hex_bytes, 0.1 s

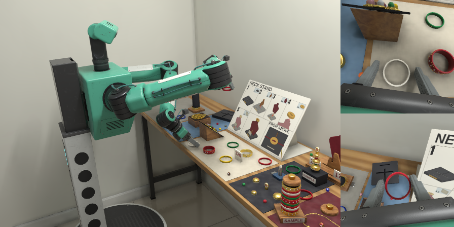R 278 497 1664, 45 75 49, 73 0 -68, 55. L 68 713 1449, 64 74 20, 30 0 -95, 75. Base. Camera 732, -3 36 93, 100 7 0

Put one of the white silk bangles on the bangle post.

800800800800800800800800800800800800800518800800800
